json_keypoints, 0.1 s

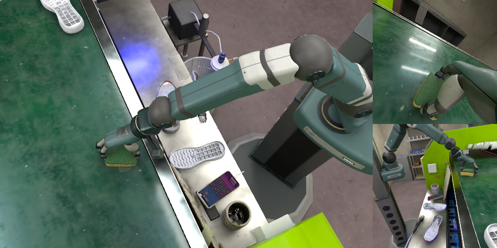R 579 -431 326, 12 9 -99, 61 -80 0, 69, tips 14 3 124, 21 86 126, 5 87 125. Camera 811 -143 1356, -38 -18 -91, -61 79 10
{"arm": {"points": [564.4, -442.0, 444.2, 551.8, -396.2, 325.4, 605.4, -466.7, 325.6], "thumb": [14.0, 2.9, 123.7], "index": [21.1, 85.7, 125.5], "middle": [4.6, 87.2, 125.1]}}

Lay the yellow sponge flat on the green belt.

{"arm": {"points": [593.0, -388.6, 443.1, 581.6, -349.7, 324.3, 630.9, -404.0, 324.5], "thumb": [15.0, 9.7, 124.3], "index": [21.2, 81.7, 125.6], "middle": [4.6, 84.5, 125.0]}}
